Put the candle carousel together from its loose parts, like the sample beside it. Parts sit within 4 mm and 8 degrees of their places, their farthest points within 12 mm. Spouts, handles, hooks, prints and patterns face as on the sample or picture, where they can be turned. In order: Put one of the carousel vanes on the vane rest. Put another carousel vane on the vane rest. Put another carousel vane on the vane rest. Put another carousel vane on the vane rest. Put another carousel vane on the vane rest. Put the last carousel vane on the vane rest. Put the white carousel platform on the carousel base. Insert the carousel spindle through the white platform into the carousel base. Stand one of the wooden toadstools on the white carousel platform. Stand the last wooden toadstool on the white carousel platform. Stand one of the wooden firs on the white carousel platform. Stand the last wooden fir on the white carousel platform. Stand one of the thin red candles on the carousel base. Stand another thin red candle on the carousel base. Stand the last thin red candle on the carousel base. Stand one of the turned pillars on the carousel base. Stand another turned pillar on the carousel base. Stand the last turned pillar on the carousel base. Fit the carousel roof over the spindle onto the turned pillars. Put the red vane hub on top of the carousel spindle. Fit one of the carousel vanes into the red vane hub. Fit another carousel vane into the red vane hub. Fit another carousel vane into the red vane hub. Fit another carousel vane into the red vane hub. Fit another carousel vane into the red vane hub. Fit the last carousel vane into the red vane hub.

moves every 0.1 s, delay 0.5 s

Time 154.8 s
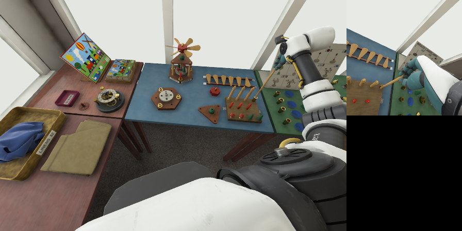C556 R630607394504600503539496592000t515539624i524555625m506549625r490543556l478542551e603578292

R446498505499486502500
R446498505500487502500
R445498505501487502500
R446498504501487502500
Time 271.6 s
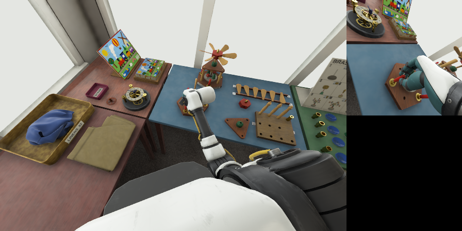C556 R519656375495600507464492593003t515537624i524556625m506555625r490543556l478542551e543629273

R500499499
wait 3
R499502501499500499500
R499506501498500498500
R499508500499500498500
R499507500
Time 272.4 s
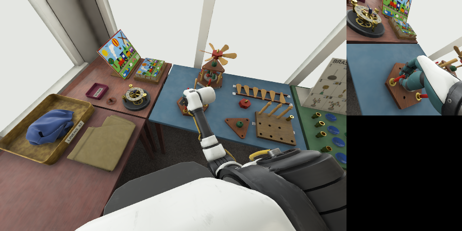C556 R519657374496600507465492593003t515537624i524556625m506555625r490543556l478542551e543629273

R499504499
hold
Rt501516495i497491497m500492497
Rt501518494i497490496
Rt501520492i497489495m500491495
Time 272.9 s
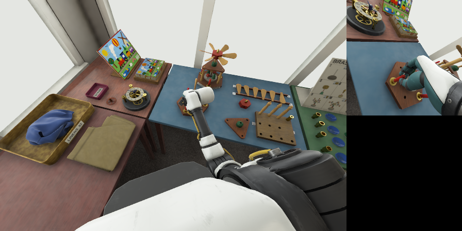C556 R519659375498600505465494593003t515537624i524556625m506555625r490543556l478542551e542629273

Ri498488495m500490495
R499501499
R499506498t501517494i498489496m499491496
R500511497t501519492i497489495m499490495
